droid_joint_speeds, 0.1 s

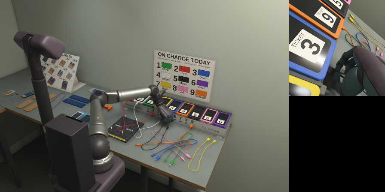R joints -37 80 -85 75 49 71 64, 621 -105 842, 1 6 -100, -9 -99 -6, 0, tips 17 38 107, 20 51 108, 7 45 63, -10 43 56, -22 42 51. Torso joints 595. Base. Camera -618 -636 1802, 76 43 -49, 49 -87 0

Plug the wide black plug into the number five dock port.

[0.00, 0.00, 0.00, -0.01, 0.00, 0.00, 0.00, 1.00, 0.006, 0.025, -0.019, 0.008, -0.025, -0.020, 0.000, 0.000, 0.000, 0.000, 0.000, 0.000, 0.000, 0.000, 0.000, 0.000, 0.000, 0.000, 0.00]
